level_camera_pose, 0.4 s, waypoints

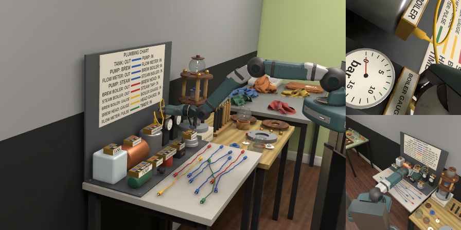R -21 584 2137, -55 17 82, -83 -21 -51, 0, tips 15 42 103, 19 54 109, 6 46 62. Base. Camera 777, 2 27 96, 100 -6 0
R495646784445517582417479449000t500500500i500500500m500500500 B500500500

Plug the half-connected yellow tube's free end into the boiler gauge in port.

R495648782445518581417480448000t507523484i507475477m500499501
